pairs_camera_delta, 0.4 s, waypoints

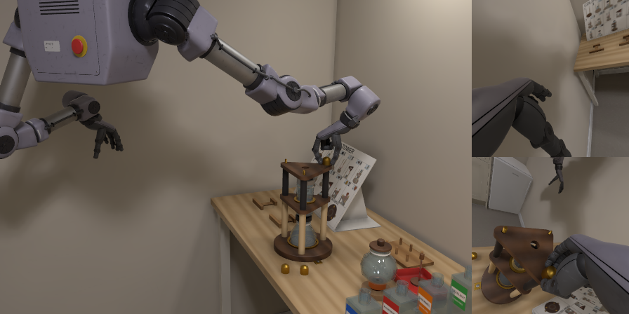R 296 11 1437, 2 96 28, -87 -12 47, 22, tips 15 30 124, 22 67 125, 5 67 125, -11 40 66, -27 38 59. L -465 -20 1614, 2 96 27, -47 25 -85, 96, tips 15 12 123, 26 -105 124, 5 -106 125, -16 -106 122, -40 -102 103. Base. Camera 706, -1 -96 -27

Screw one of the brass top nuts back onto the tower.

R: position x=-1 y=-2 z=+0 rotation rx=-0.6 ry=-7.1 rz=-1.8 grip=-19 thumb thumb_x=+1 thumb_y=+13 thumb_z=-4 index index_x=-1 index_y=-7 index_z=-1 middle middle_x=+0 middle_y=-8 middle_z=-3 ring ring_x=+0 ring_y=+0 ring_z=-5 little little_x=+0 little_y=+0 little_z=-3 | L: position x=+0 y=+0 z=+0 rotation rx=-0.1 ry=+0.0 rz=+0.0 | base forward=+0 left=+0 turn_left=+0.0
